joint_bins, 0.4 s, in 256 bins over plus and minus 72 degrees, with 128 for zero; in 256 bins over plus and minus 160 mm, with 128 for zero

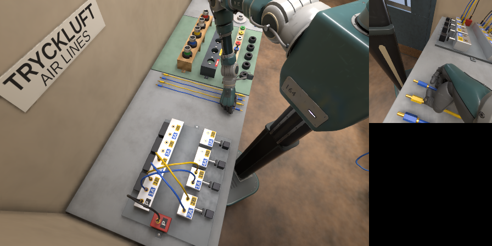R joints -14 77 -85 102 52 20 -5, -3 -252 -4, -33 22 -92, 71 69 -9, 5, tips 18 31 106, 18 61 106, 6 43 74, -10 41 66, -21 39 59. Torso joints 908. Base. Camera 476 132 821, -20 -43 -88, -92 40 2

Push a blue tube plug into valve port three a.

128 128 128 128 128 128 128 0 128 130 127 128 124 128 128 128 128 128 128 128 128 128 128 128 128 128 128
